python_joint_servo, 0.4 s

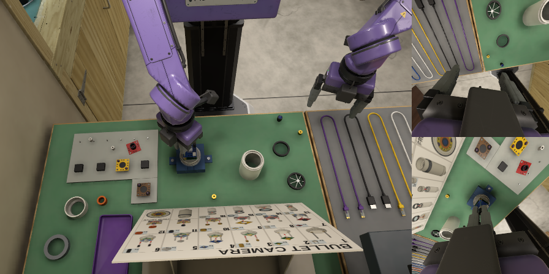R joints 144 -5 16 99 6 -53 80, 507 -125 132, 0 -1 -100, -71 -71 1, 8. L joints 145 52 35 119 -42 -84 48, 440 253 174, 0 0 -100, -39 -92 0, 94. Torso joints 766. Base. Camera 833 -86 796, -46 3 -89, 6 100 0
right.servo_j([2.507, -0.094, 0.272, 1.722, 0.106, -0.920, 1.397])
right.gripper.move(0.008)
left.servo_j([2.524, 0.912, 0.607, 2.069, -0.732, -1.460, 0.839])
left.gripper.move(0.094)
torso.move(0.766)
base.move(0.000, 0.000, 0.000)

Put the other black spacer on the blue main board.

right.servo_j([2.497, -0.093, 0.270, 1.723, 0.102, -0.905, 1.391])
right.gripper.move(0.007)
